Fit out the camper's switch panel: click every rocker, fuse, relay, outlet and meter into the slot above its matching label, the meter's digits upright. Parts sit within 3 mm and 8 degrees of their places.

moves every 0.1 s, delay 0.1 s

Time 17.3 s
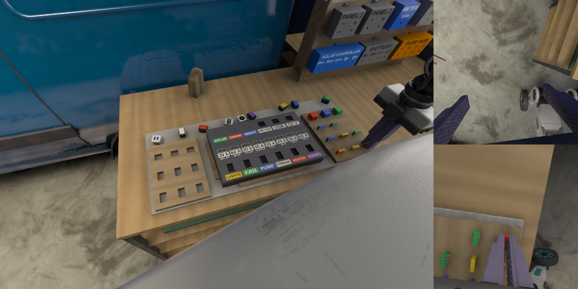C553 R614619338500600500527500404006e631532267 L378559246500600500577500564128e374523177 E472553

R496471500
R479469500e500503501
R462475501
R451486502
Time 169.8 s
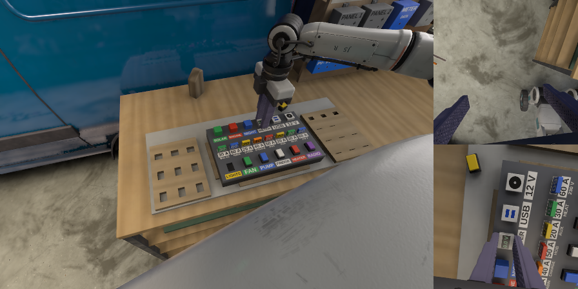C553 R534613356500600500527500404024e600541318 L378559246500600500577500564128e374523178 E472553

hold
hold
hold
R500498500500500500513
hold
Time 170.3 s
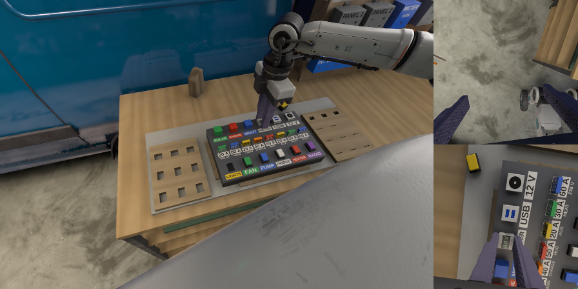C553 R534613355500600500527500404024e600541318 L378559246500600500577500564128e374523178 E472553

hold
hold
R500498500
R502488502500499500500
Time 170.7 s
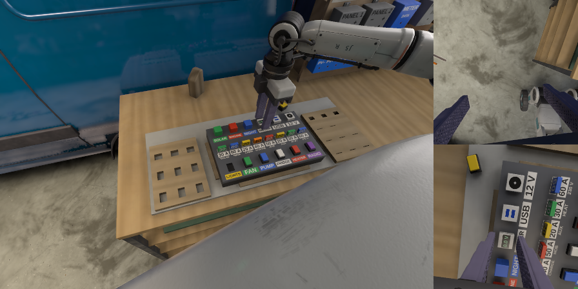C553 R534612355500600500527500404037e600541318 L378559246500600500577500564128e374523178 E472553

R506478506500497500496
R518481519499492500500
R529490532499487500500
R535498538500484500500
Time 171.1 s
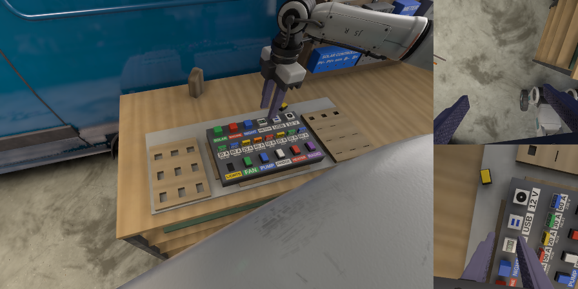C553 R542605364500600499539499408033e601539317 L378559246500600500577500564128e374523178 E472553

R536501539501484499500
R533506537501485499500
R529511533501486500500
R519518520501491500500
